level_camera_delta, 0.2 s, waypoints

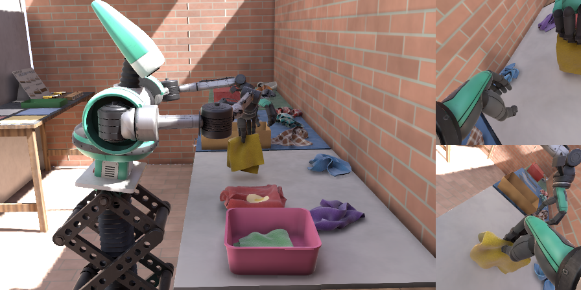R 90 434 1667, 0 100 4, -10 -4 99, 3, tips 14 32 124, 21 49 125, 3 50 127, -13 47 122, -28 49 110. L 196 421 1870, 11 99 -8, -81 14 57, 40, tips 15 -19 124, 21 -74 126, 4 -74 125, -12 -75 122, -28 -77 109. Base. Camera 600, -1 27 96, 100 2 0

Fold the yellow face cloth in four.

R507478484500507500497t505538482i498478489m502486492r500500500l500501500 L500499500500500500499t500500500i500500500m500500500r500500500l500500500 B500500500
